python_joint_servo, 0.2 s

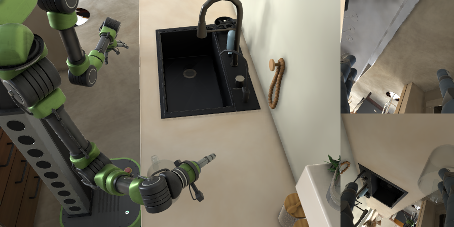R joints 43 15 113 -109 96 -30, 511 -370 1070, 25 53 -81, -82 -32 -47, 126, tips 0 -75 146, 12 74 147, -12 75 146. L joints 70 -9 109 -24 -107 -37, 168 581 809, 14 41 -90, -81 -48 -34, 126, tips 0 75 145, 12 -74 147, -12 -74 147. Torso joints 647. Camera 461 -887 1979, -1 64 -77, 100 -7 -7
right.servo_j([0.746, 0.267, 1.965, -1.898, 1.678, -0.522])
right.gripper.move(0.126)
right.move_thumb(0.000, -0.075, 0.146)
right.move_index(0.012, 0.074, 0.147)
right.move_middle(-0.012, 0.075, 0.146)
left.servo_j([1.215, -0.155, 1.901, -0.419, -1.871, -0.639])
left.gripper.move(0.126)
left.move_thumb(0.000, 0.075, 0.145)
left.move_index(0.012, -0.074, 0.147)
left.move_middle(-0.012, -0.074, 0.147)
torso.move(0.647)

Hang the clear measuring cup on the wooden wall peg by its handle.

right.servo_j([0.882, 0.294, 1.849, -1.852, 1.808, -0.337])
right.move_index(0.012, 0.073, 0.146)
right.move_middle(-0.012, 0.074, 0.146)
